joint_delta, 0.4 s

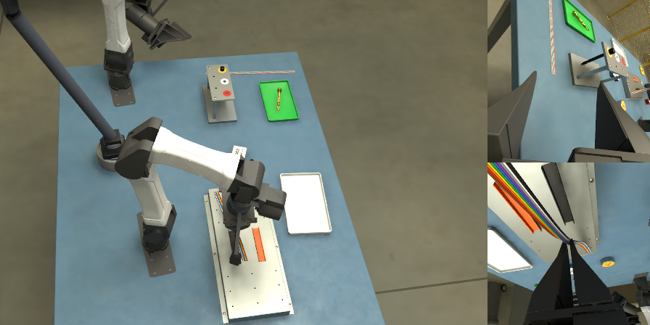R joints -28 -10 115 84 70 -109, 251 -377 114, 5 37 -93, -98 17 2, 5. L joints -61 3 143 66 26 96, 292 364 103, 68 -64 -37, -34 -72 61, 75. Camera -22 -1095 1384, 22 57 -79, 96 -27 7

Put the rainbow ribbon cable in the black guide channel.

R475510504489519443500
